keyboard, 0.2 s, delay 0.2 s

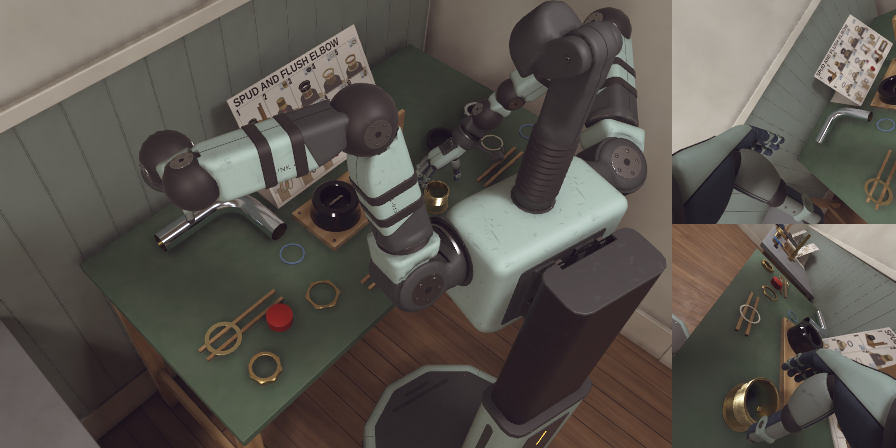R 248 1142 1031, 0 100 -1, -96 0 -27, 76, tips 13 -5 105, 18 83 105, 3 84 105, -10 84 102. L -247 743 641, 0 100 0, 50 0 -86, 81, tips 13 10 103, 18 -89 104, 3 -89 105, -11 -90 102. Base. Camera 2013, 0 79 62, 100 0 0

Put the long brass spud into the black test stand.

R> z5 thumb 0 -3 0 index 2 4 0 middle 1 2 0 ring 1 -28 -8
